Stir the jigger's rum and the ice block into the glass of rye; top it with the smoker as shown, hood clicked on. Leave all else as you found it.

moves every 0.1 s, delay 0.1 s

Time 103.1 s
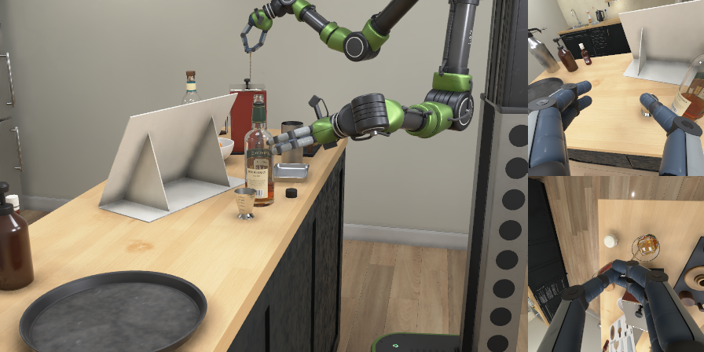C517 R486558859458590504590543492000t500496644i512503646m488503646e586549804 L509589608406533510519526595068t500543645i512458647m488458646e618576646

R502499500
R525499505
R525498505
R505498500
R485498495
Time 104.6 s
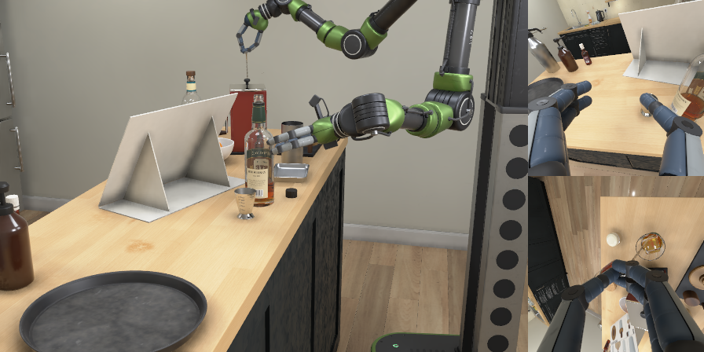C517 R483558858458591504590542492000t500496644i512503646m488503646e585548804 L508590608406533510519526595068t500543645i512458647m488458646e618576646

R526498506
R510497502
R484499495
R476500492
R489500496
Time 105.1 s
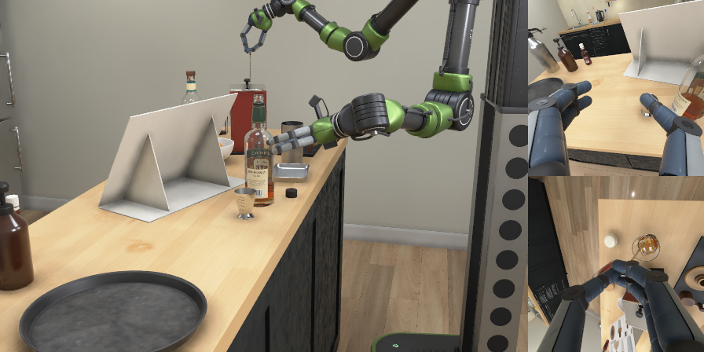C517 R485558858458591504590542492000t500496644i512503646m488503646e586549804 L509589608406533510519526595068t500543645i512458647m488458646e618576646

R510499502
R527498506
R520498504
R496498498
R480499493 L502499500
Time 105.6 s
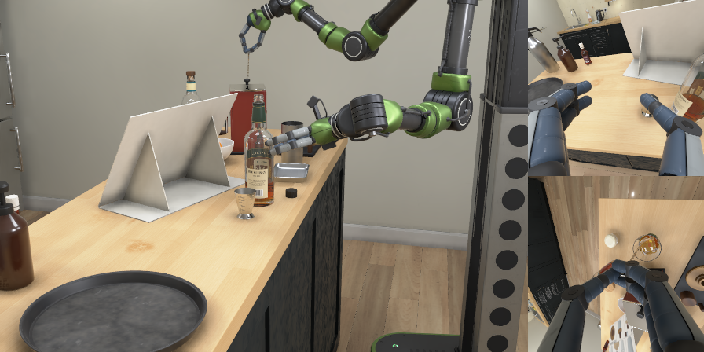C517 R489558860458590504590543492000t500496644i512503646m488503646e588551804 L508590608406533510519526595068t500543645i512458647m488458646e618576646

hold
R498500498
R521499505
R526498506
R510498502
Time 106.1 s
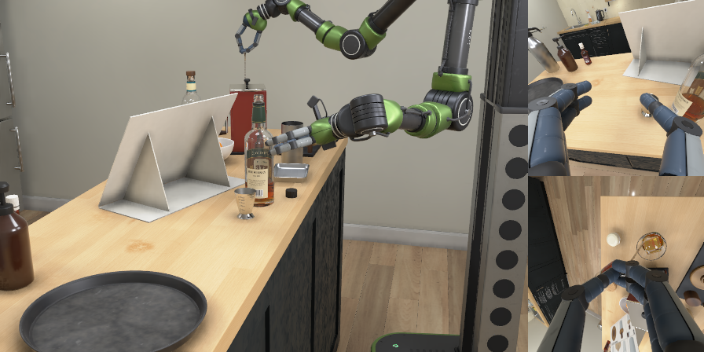C517 R486558859458591504590542492000t500496644i512503646m488503646e588550804 L508590608406534510519525595068t500543645i512458647m488458646e618576646

R489498496
R475499492
R485499495
R511499502
R525499505
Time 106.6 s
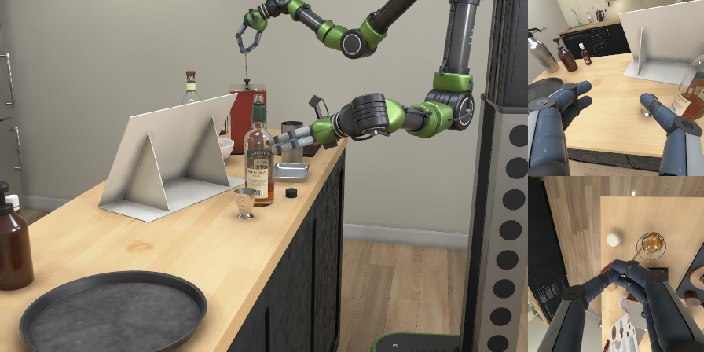C517 R484558858458591504590542492000t500496644i512503646m488503646e585549804 L508590608406534510519526595068t500543645i512458647m488458646e618576646

R521499504
R501498499
R478499493
R478499493
R497499498
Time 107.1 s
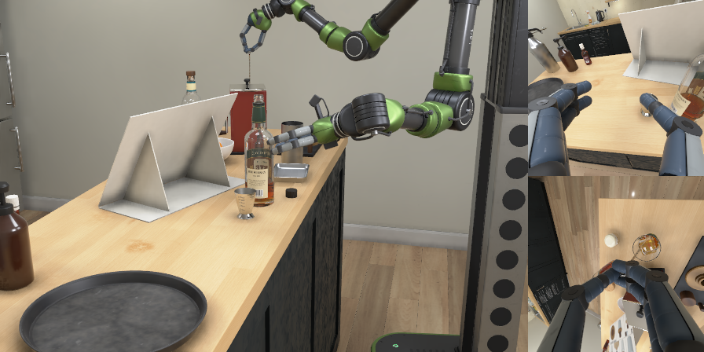C517 R486558859458591504590543492000t500496644i512503646m488503646e585549804 L509589608406533510519526595068t500543645i512458647m488458646e618576646

R518499504
R527499506
R514498503
R488498496
R476499493
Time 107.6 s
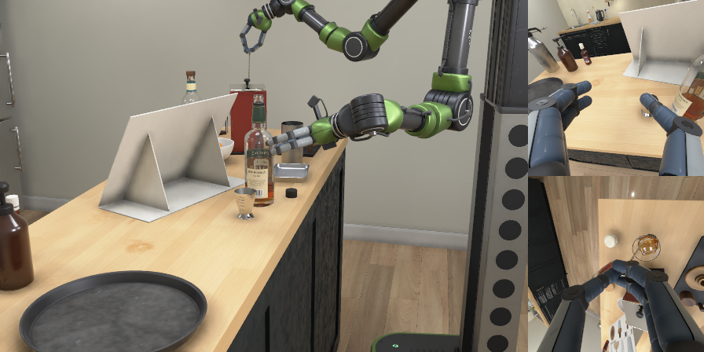C517 R489558860458590504590543492000t500496644i512503646m488503646e588550804 L508589608406533510519526595068t500543645i512458647m488458646e618576646

R485500495
R506499501
R526499505
R523498504
R501498499
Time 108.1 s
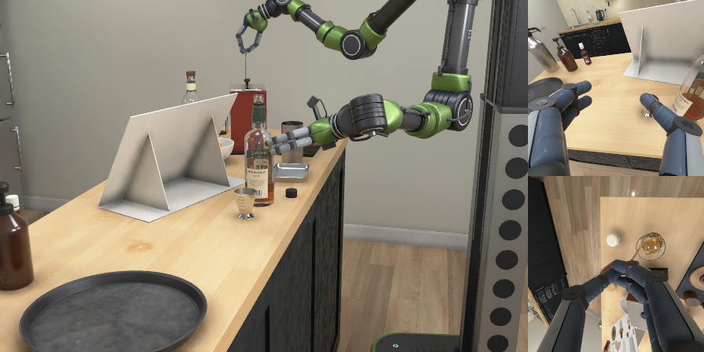C517 R487558859458591504590542492000t500496644i512503646m488503646e588551804 L508590608406534510519525595068t500543645i512458647m488458646e618576646

R482499494
R477499493
R493500497
R518499504
R526499506
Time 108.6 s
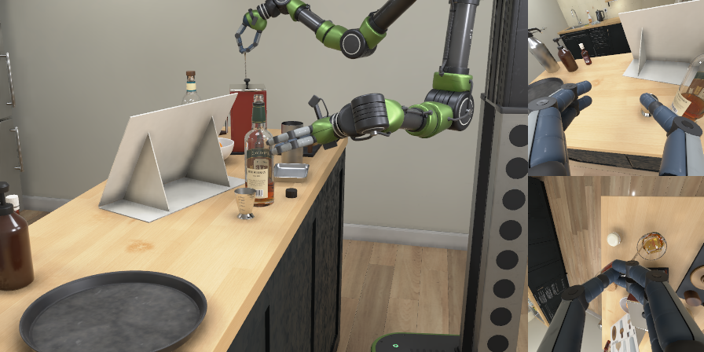C517 R484558858458591504590542492000t500496644i512503646m488503646e586549804 L508590608406533510519526595068t500543645i512458647m488458646e618576646

R514498503
R498498498
R491499496
hold
hold
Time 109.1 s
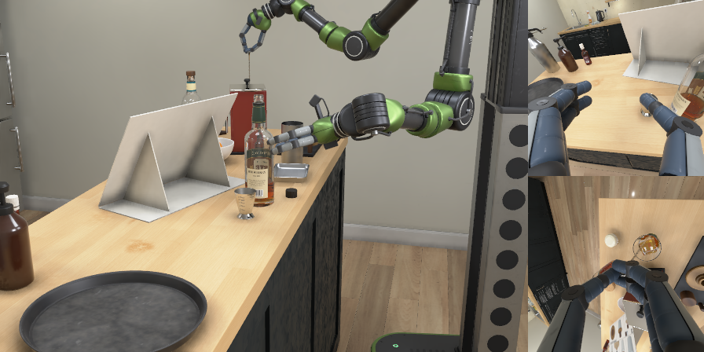C517 R487558859458591504590542492000t500496644i512503646m488503646e587550804 L508589608406533510519526595068t500543645i512458647m488458646e618576646

hold
hold
hold
hold
R491499497
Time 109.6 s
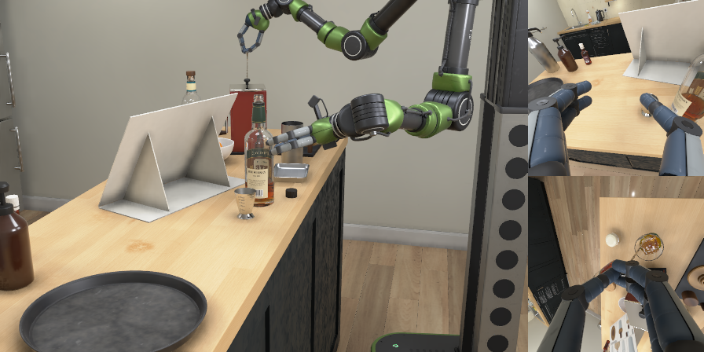C517 R486558859458591504590542492000t500496644i512503646m488503646e587550804 L508589608406533510519526595068t500543645i512458647m488458646e618576646

R485499495
R498499498
R519499503
R525499505
R516498503
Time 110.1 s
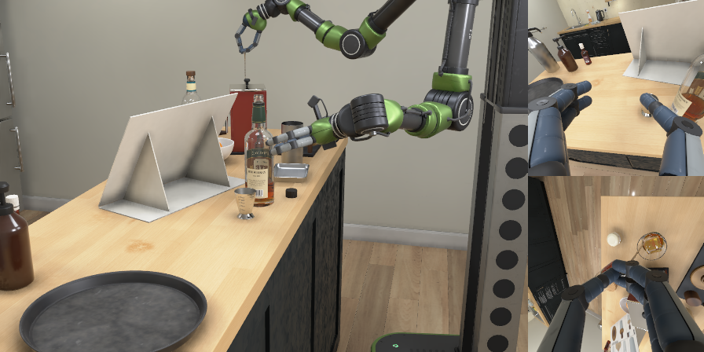C517 R486558859458591504590542492000t500496644i512503646m488503646e588550804 L508590608406533510519526595068t500543645i512458647m488458646e618576646

R492498497
R475499492
R483499494
R505499500
R523499505
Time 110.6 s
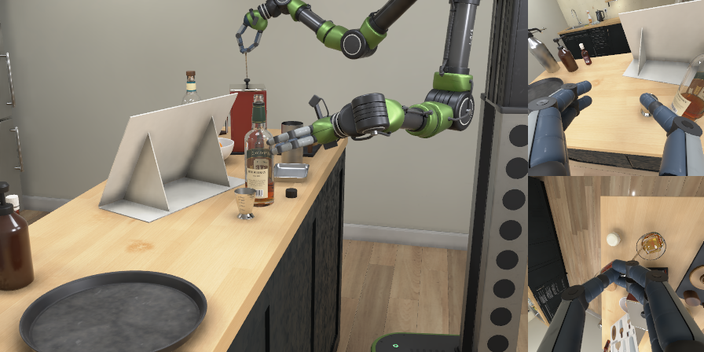C517 R483558858458591504590542492000t500496644i512503646m488503646e585549804 L508590608406533510519526595068t500543645i512458647m488458646e618576646

R526499506
R505498501
R482499494
hold
R490499496
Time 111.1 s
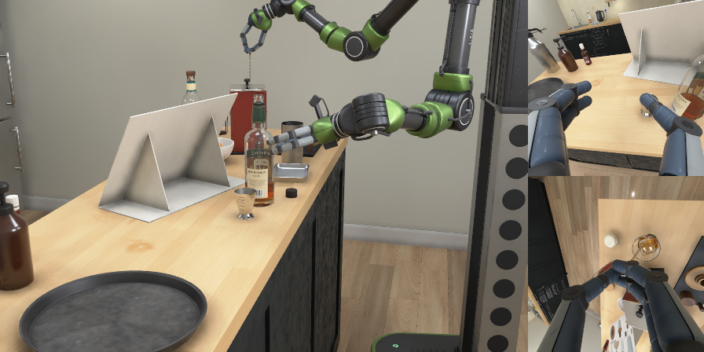C517 R485558858458591504590542492000t500496644i512503646m488503646e586549804 L509589608406533510519526595068t500543645i512458647m488458646e618576646

R514499503
R528498506
R516498503
R494498498
R479499493
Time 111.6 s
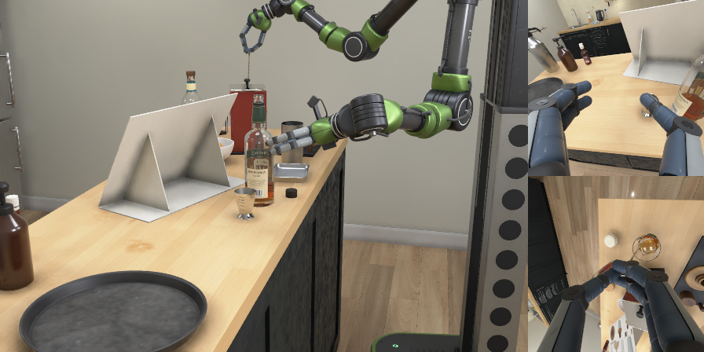C517 R488558859458590504590543492000t500496644i512503646m488503646e588550804 L509589608406533510519526595068t500543645i512458647m488458646e618576646

R479500493
R502500499
R523499505
R524498505
R508497502
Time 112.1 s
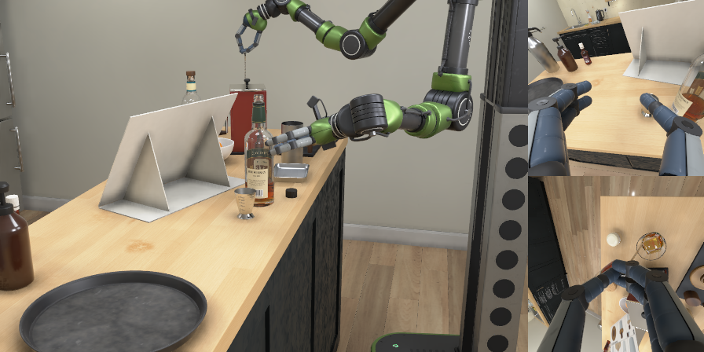C517 R488558859458591504590542492000t500496644i512503646m488503646e588551804 L508590608406533510519526595068t500543645i512458647m488458646e618576646

R486498495
R474500492
R490500496
R513499502
R525499505
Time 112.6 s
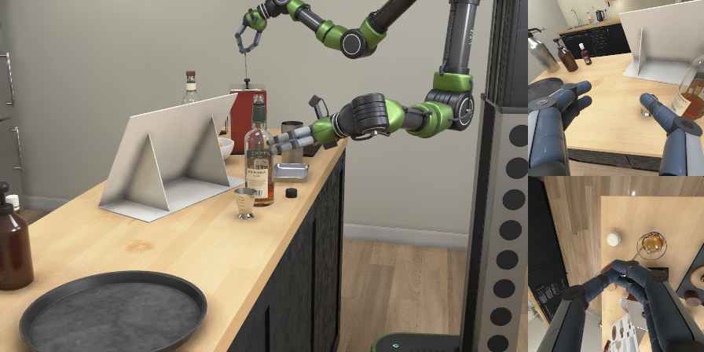C517 R483558858458591504590542492000t500496644i512503646m488503646e586549804 L508590608406533510519526595068t500543645i512458647m488458646e618576646

R520498504
R497498499
R477499493
R481500494
R499499499
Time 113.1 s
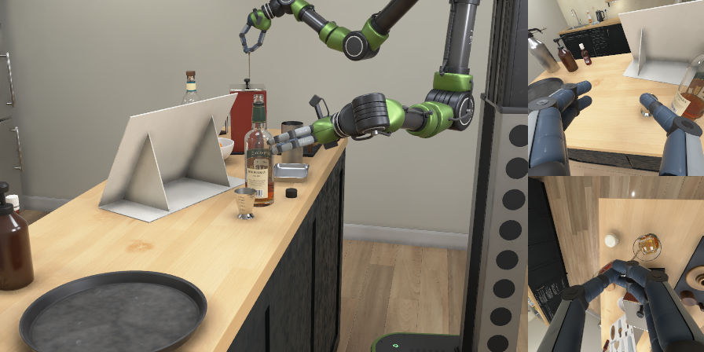C517 R485558858458591504590542492000t500496644i512503646m488503646e585548804 L509589608406533510519526595068t500543645i512458647m488458646e618576646

R520499504
R527498506
R510498501
R486498495
R477499493
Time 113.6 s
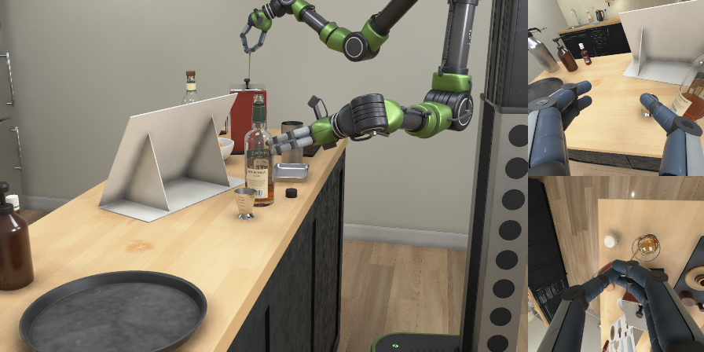C517 R489558859458590504590543492000t500496644i512503646m488503646e587550804 L508589608406533510519526595068t500543645i512458647m488458646e618576646

R486500495
R510499502
R528499506
R519498504
R499498499
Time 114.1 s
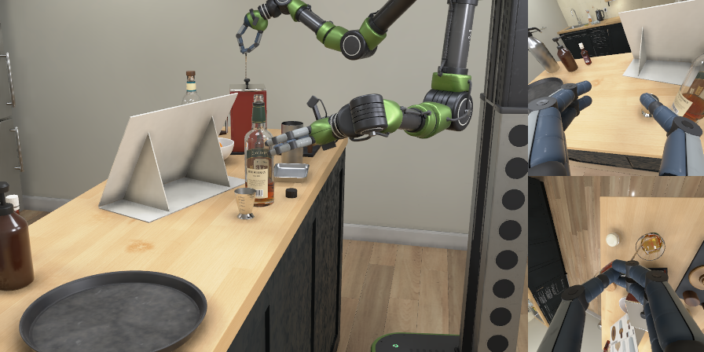C517 R488558859458591504590542492000t500496644i512503646m488503646e588551804 L508590608406534510519525595068t500543645i512458647m488458646e618576646

R480499493
R477500493
R497500498
R521499504
R525498505
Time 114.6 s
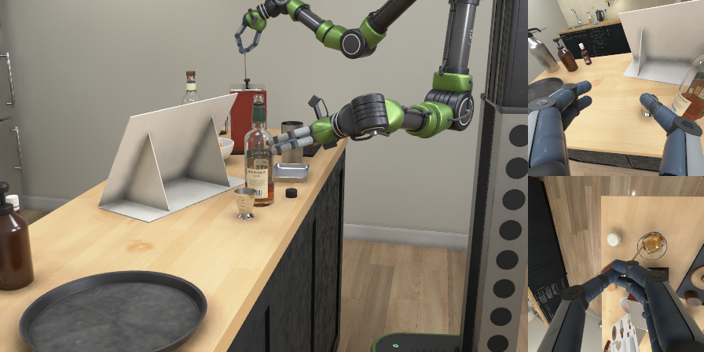C517 R485558858458591504590542492000t500496644i512503646m488503646e586549804 L508590608406534510519525595068t500543645i512458647m488458646e618576646

R513498502
R489498496
R474499492
R486499495
R509499502
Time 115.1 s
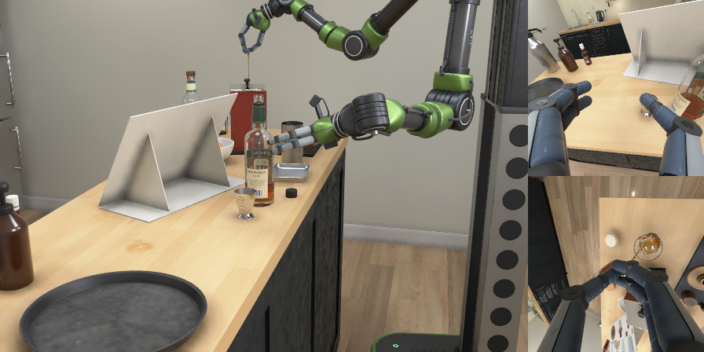C517 R484558858458591504590542492000t500496644i512503646m488503646e585548804 L509589608406533510519526595068t500543645i512458647m488458646e618576646

R524499505
R524498505
R501498500
R479499494
R478500493
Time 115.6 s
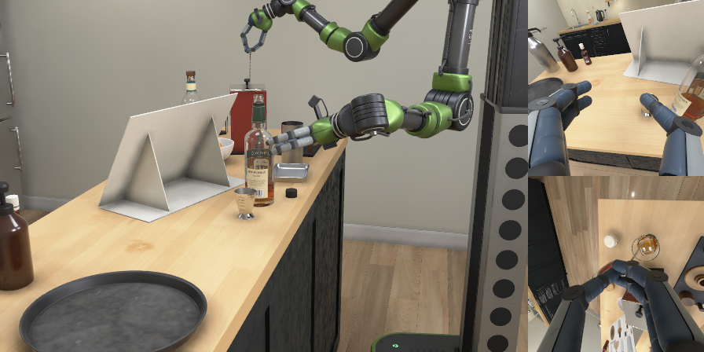C517 R488558859458590504590543492000t500496644i512503646m488503646e587550804 L509589608406533510519526595068t500543645i512458647m488458646e618576646

R494500497
R517499503
R529498506
R513498502
R490498497
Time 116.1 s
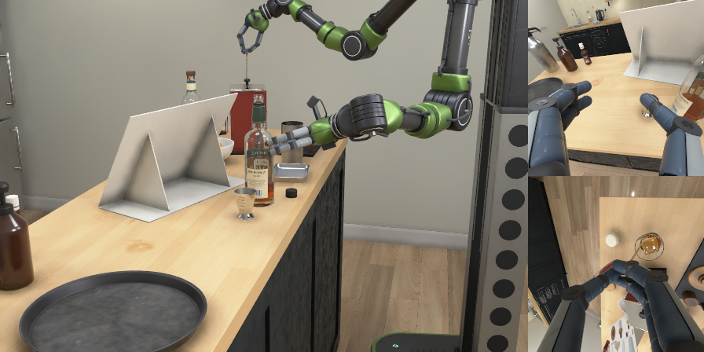C517 R489558859458591504590543491000t500496644i512503646m488503646e588551804 L508590608406533510519526595068t500543645i512458647m488458646e618576646

R478499493
hold
R506499501
R526499505
R522498505
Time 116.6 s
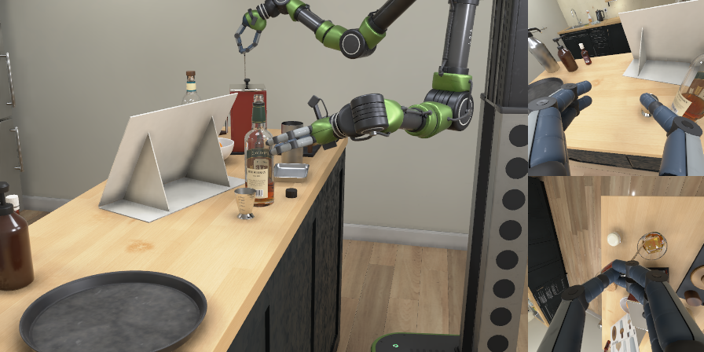C517 R484558858458591504590542492000t500496644i512503646m488503646e587550804 L508590608406534510519526595068t500543645i512458647m488458646e618576646

R505498500
R493499497
hold
hold
hold
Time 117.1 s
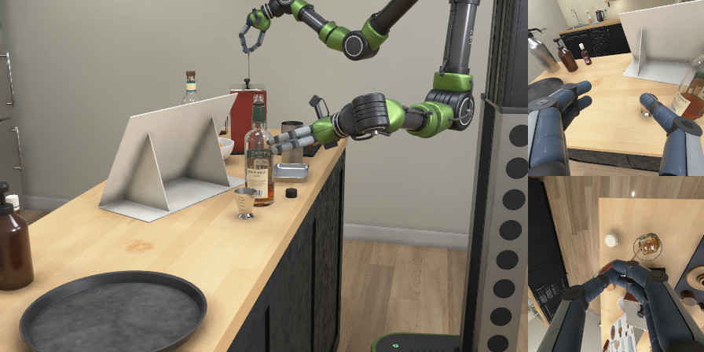C517 R487558859458591504590542492000t500496644i512503646m488503646e587550804 L508590608406533510519526595068t500543645i512458647m488458646e618576646

R501498499
hold
hold
hold
R491499497
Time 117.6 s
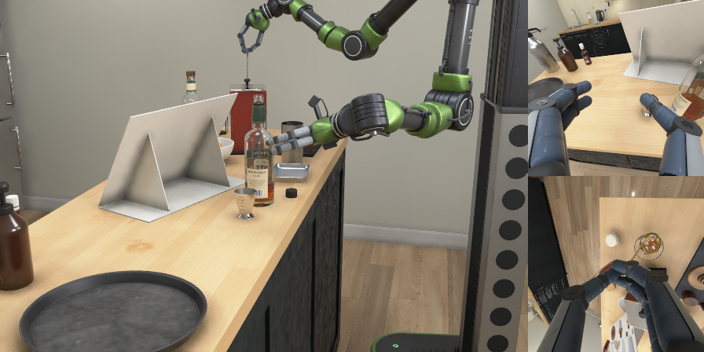C517 R486558859458591504590542492000t500496644i512503646m488503646e587550804 L508589608406533510519526595068t500543645i512458647m488458646e618576646

R485499495
R499499499
R519499504
R525499506
R516498503
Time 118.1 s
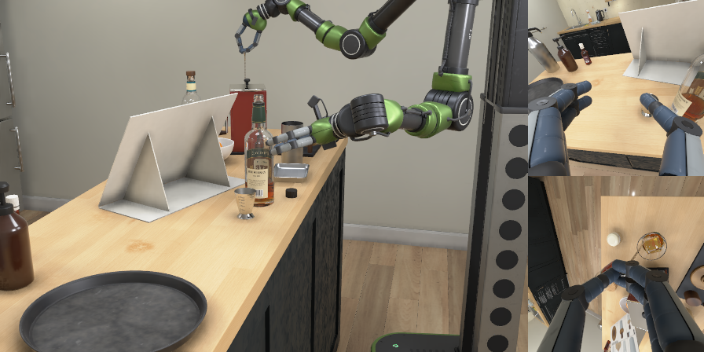C517 R487558859458591504590542492000t500496644i512503646m488503646e588550804 L508590608406533510519526595068t500543645i512458647m488458646e618576646

R492498497
R475499492
R483499494
R504499500
R522499505
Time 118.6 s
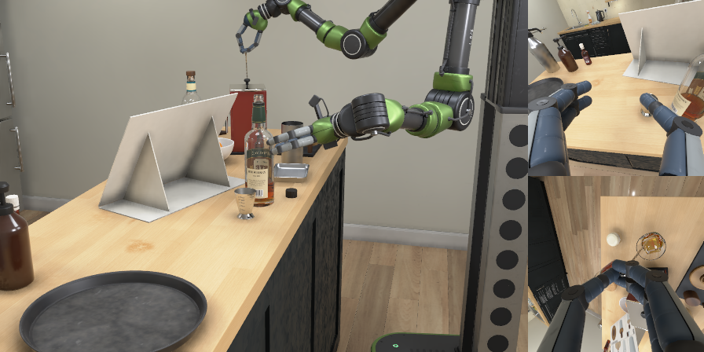C517 R484558858458591504590542492000t500496644i512503646m488503646e585549804 L508590608406533510519526595068t500543645i512458647m488458646e618576646

R526499506
R505498501
R482499494
hold
R490499496
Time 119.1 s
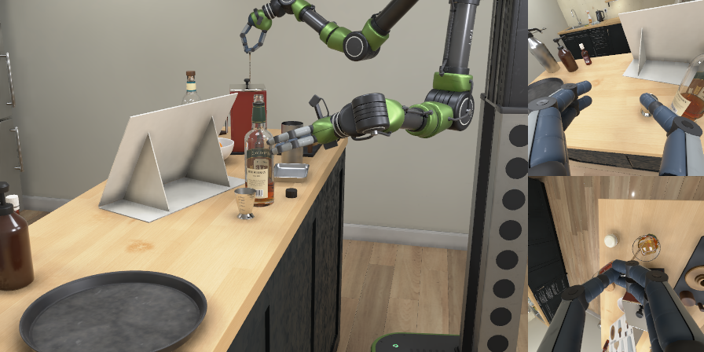C517 R485558858458591504590542492000t500496644i512503646m488503646e586549804 L509589608406533510519526595068t500543645i512458647m488458646e618576646

R514499503
R529498506
R517498503
R494498498
R479499493
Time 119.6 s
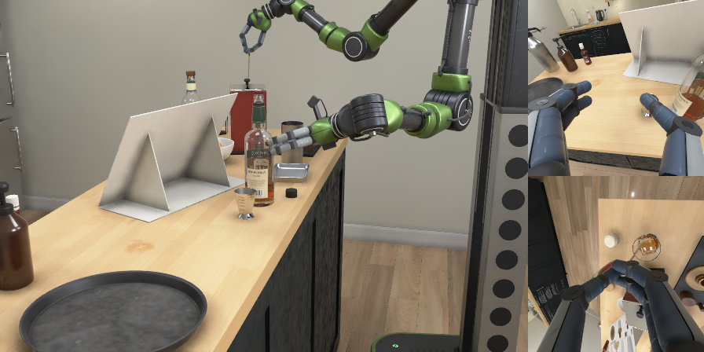C517 R489558859458590504590543492000t500496644i512503646m488503646e588550804 L509589608406533510519526595068t500543645i512458647m488458646e618576646

R479500493
R502500499
R523499505
R524498505
R508497501
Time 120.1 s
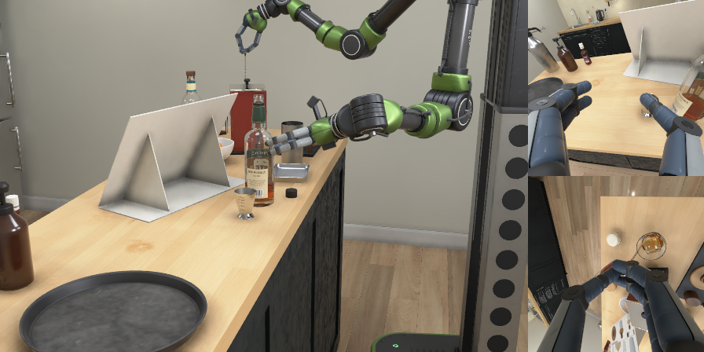C517 R487558859458591504590542492000t500496644i512503646m488503646e588551804 L508590608406534510519525595068t500543645i512458647m488458646e618576646

R486498495
R474500492
R490500496
R513499503
R525499505
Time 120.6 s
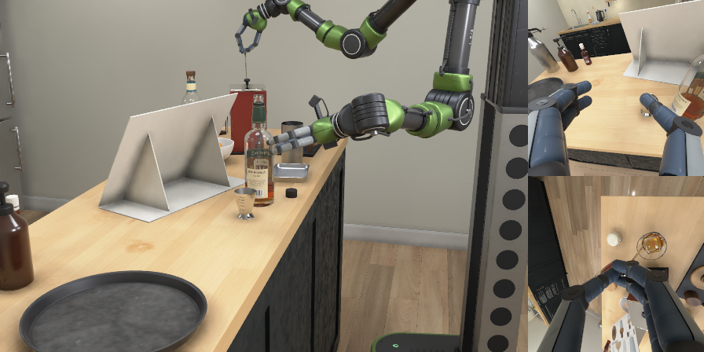C517 R484558858458591504590542492000t500496644i512503646m488503646e586549804 L508590608406533510519526595068t500543645i512458647m488458646e618576646

R520498504
R497498498
R477499493
R481500494
R499499499
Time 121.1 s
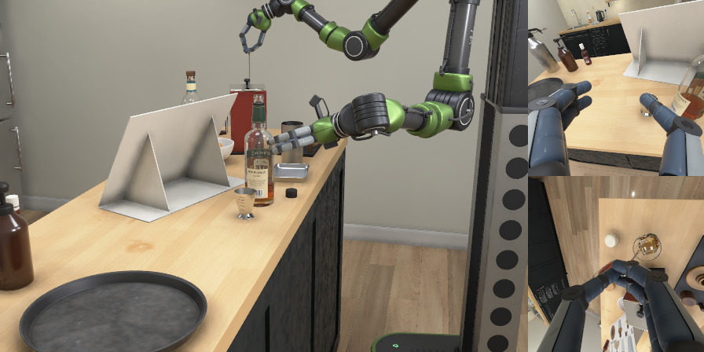C517 R484558858458591504590542492000t500496644i512503646m488503646e585549804 L508589608406533510519526595068t500543645i512458647m488458646e618576646

R520499504
R527498506
R509498502
R486498496
R478499493
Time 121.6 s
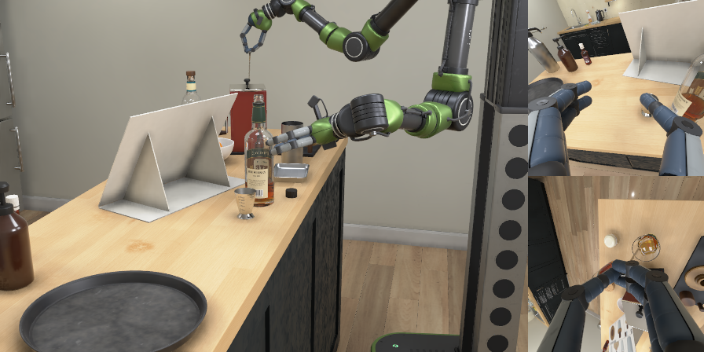C517 R488558859458590504590543492000t500496644i512503646m488503646e587550804 L509589608406533510519526595068t500543645i512458647m488458646e618576646

R486500495
R510499501
R527499506
R519498504
R499498499
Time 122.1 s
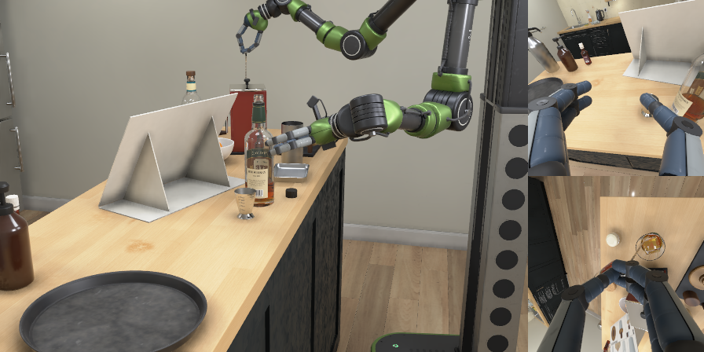C517 R488558859458591504590542492000t500496644i512503646m488503646e588551804 L508590608406534510519525595068t500543645i512458647m488458646e618576646

R481499493
R477500493
R498500498
R520499504
hold
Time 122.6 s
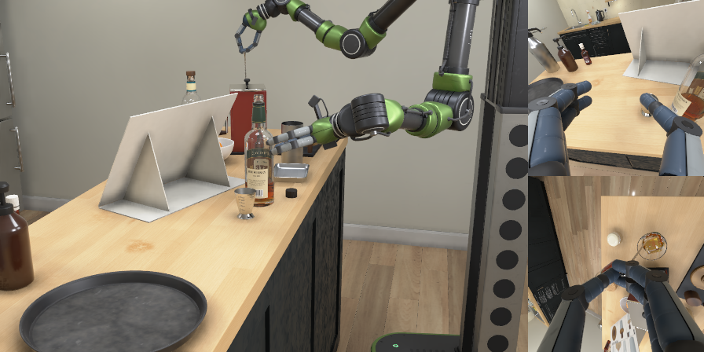C517 R484558858458591504590542492000t500496644i512503646m488503646e586549804 L508590608406534510519526595068t500543645i512458647m488458646e618576646

R513498503
R489498497
R474499492
R486499495
R509499501
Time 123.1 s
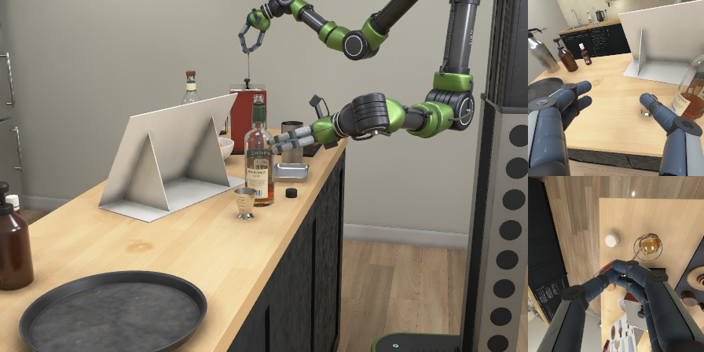C517 R483558858458591504590542492000t500496644i512503646m488503646e585548804 L508590608406533510519526595068t500543645i512458647m488458646e618576646

R524499505
R523498505
R501498500
R479499493
R479500493
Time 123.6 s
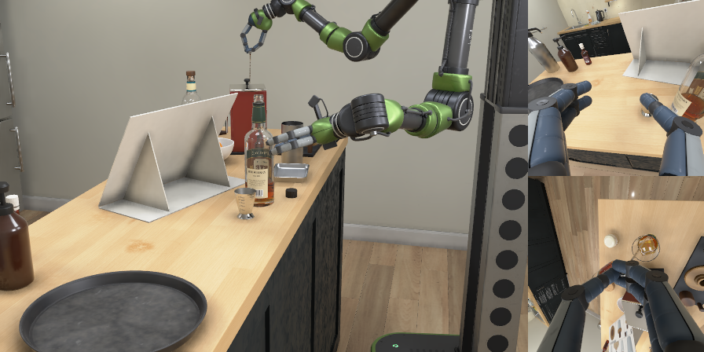C517 R488558859458590504590543492000t500496644i512503646m488503646e587550804 L509589608406533510519526595068t500543645i512458647m488458646e618576646

R494499497
R517499503
R528498506
R513498503
R490498497
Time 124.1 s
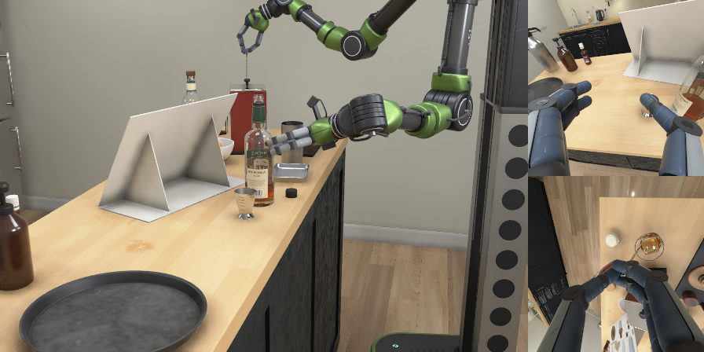C517 R489558860458591504590543492000t500496644i512503646m488503646e588551804 L508590608406533510519526595068t500543645i512458647m488458646e618576646

R478499493
R482500494
R506499500
R526499505
R522498504
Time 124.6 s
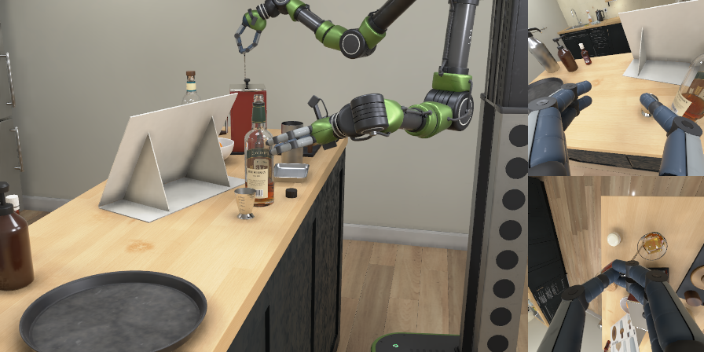C517 R484558858458591504590542492000t500496644i512503646m488503646e587550804 L508590608406534510519526595068t500543645i512458647m488458646e618576646

R506498501
R493499497
hold
hold
hold
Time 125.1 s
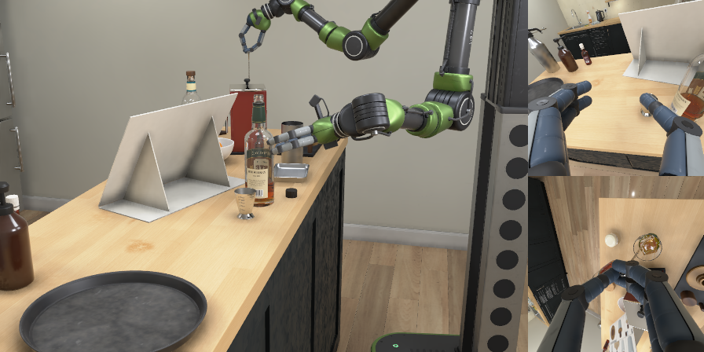C517 R487558859458591504590542492000t500496644i512503646m488503646e587550804 L508590608406533510519526595068t500543645i512458647m488458646e618576646

hold
hold
hold
hold
R490499497
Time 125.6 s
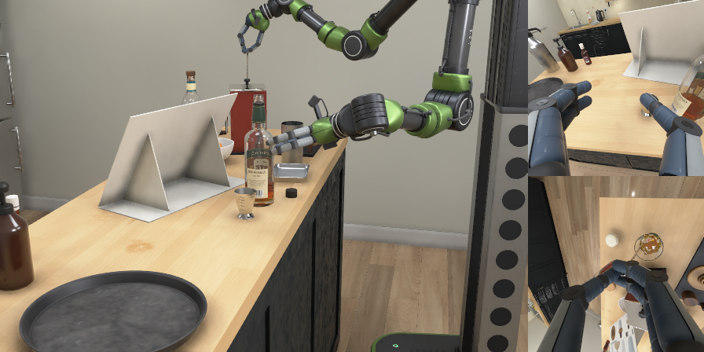C517 R487558859458591504590542492000t500496644i512503646m488503646e587550804 L508589608406533510519526595068t500543645i512458647m488458646e618576646

R484499495
R498498498
R519498503
R525498505
R516499503
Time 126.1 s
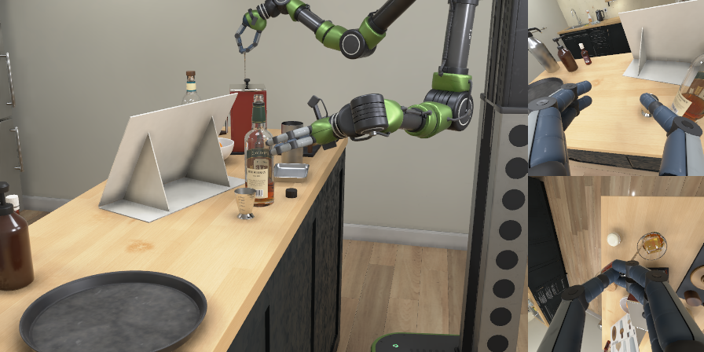C517 R487558859458591504590542492000t500496644i512503646m488503646e587550804 L508590608406533510519526595068t500543645i512458647m488458646e618576646

R492499497
R475500492
R484499494
R505499500
R523499505
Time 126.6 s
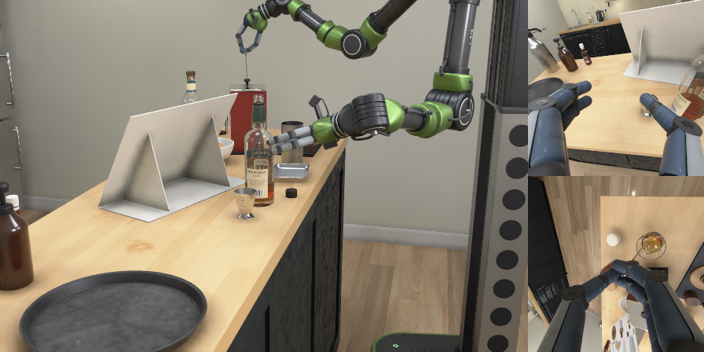C517 R483558858458591504590542492000t500496644i512503646m488503646e585549804 L508590608406533510519526595068t500543645i512458647m488458646e618576646

R526498506
R505497501
R482498494
hold
R490500496
